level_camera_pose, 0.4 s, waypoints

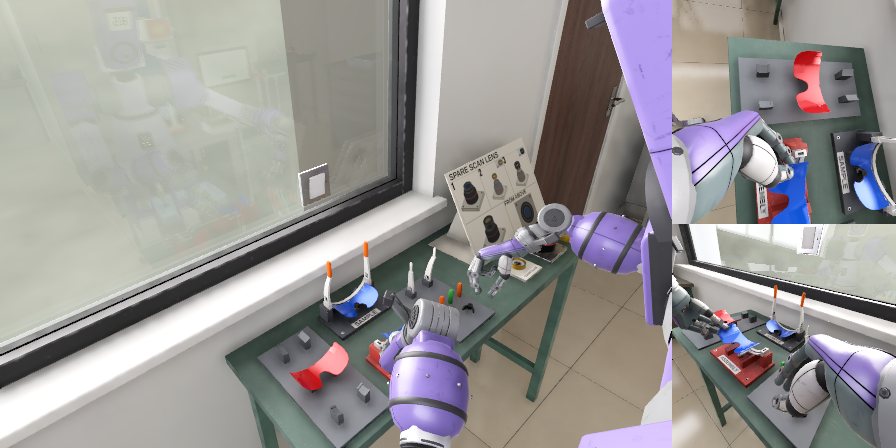R 314 649 753, -26 89 -38, -88 -6 46, 13, tips 15 33 124, 23 61 126, 6 60 125, -10 41 66. L 82 675 627, 7 53 85, 49 -76 43, 0, tips 15 -40 124, 23 -52 125, 6 -53 125, -10 -42 56. Base. Camera 759, -3 51 86, 100 6 0
R579662438474589462412494546013t500500500i500500500m500500500r500500500 L521669407507553585549424543000t500500500i500500500m500500500r500500500 B500500500

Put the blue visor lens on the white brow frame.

R574662438490594469404500528012 L521674407507553585549424543000t501490497i500504498m500503498 B501500500
